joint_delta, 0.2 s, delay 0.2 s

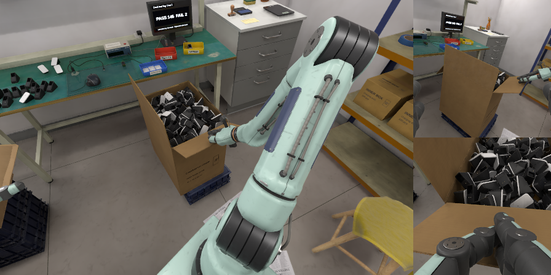R joints 76 19 20 138 108 36 -89, 445 -513 789, 75 3 -66, -10 -98 -16, 0, tips 0 18 174, 15 26 191, -15 26 192. L joints 3 25 -15 112 49 83 -56, 589 118 1026, 26 -94 -22, -90 -32 29, 152, tips 0 92 177, 15 -91 178, -15 -91 178. Torso joints 409. Camera 24 -56 1493, 46 -48 -75, -72 -69 0

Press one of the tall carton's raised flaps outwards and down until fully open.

R527631459507541605290500t500525479i500496499m500495500 L500501500500501499499500
